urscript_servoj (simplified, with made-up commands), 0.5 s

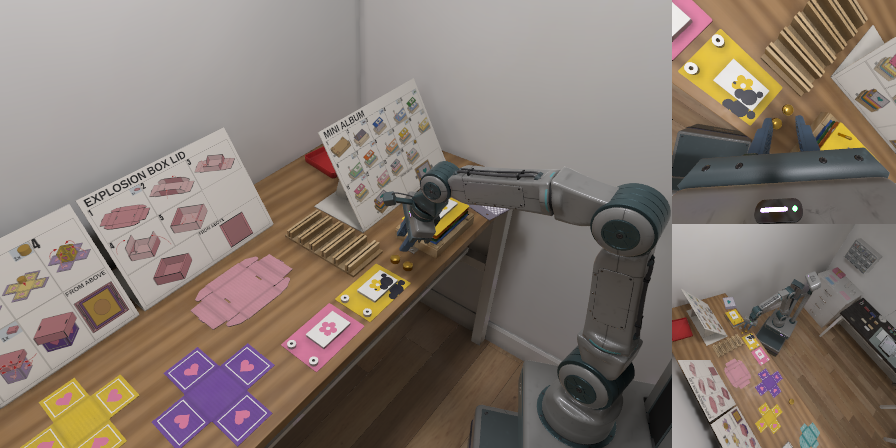R joints 34 1 10 106 -1 50 134, 495 -202 104, 35 -17 -92, 32 -90 29, 33. Torso joints 229. Base. Camera 363 725 924, 24 -74 -63, -96 -27 -5
servoj([0.5963, 0.0247, 0.1691, 1.8493, -0.0198, 0.8679, 2.3376])
rq_move(180)
set_torso([0.229])
set_base([0.000, 0.000, 0.0000])

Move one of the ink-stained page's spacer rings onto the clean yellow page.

servoj([0.4113, 0.2277, 0.3121, 1.6721, -0.1077, 1.1662, 2.1308])
set_base([0.000, 0.000, 0.0002])
